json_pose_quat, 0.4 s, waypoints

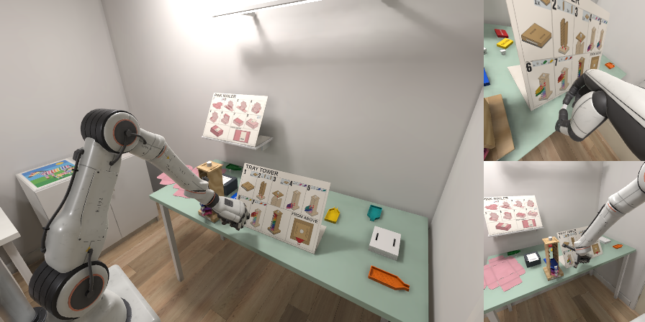R 653 69 849, 16 13 -98, 66 -75 1, 3, tips 25 48 154, 26 82 156, 9 61 99, -14 57 89, -30 57 80. Base. Camera 69 -540 1561, 66 62 -42, 66 -75 -5
{"arm": {"position": [0.653, 0.069, 0.849], "rotation": [0.034, -0.931, -0.350, -0.100], "gripper": 0.003, "thumb": [0.025, 0.048, 0.154], "index": [0.026, 0.082, 0.156], "middle": [0.009, 0.061, 0.099], "ring": [-0.014, 0.057, 0.089], "little": [-0.030, 0.057, 0.080]}, "base": [0.000, 0.000, 0.000]}

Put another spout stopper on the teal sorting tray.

{"arm": {"position": [0.649, 0.032, 0.940], "rotation": [0.030, -0.946, -0.309, -0.097], "gripper": 0.000, "thumb": [0.025, 0.053, 0.152], "index": [0.027, 0.076, 0.154], "middle": [0.009, 0.061, 0.092], "ring": [-0.014, 0.058, 0.083], "little": [-0.030, 0.058, 0.075]}}
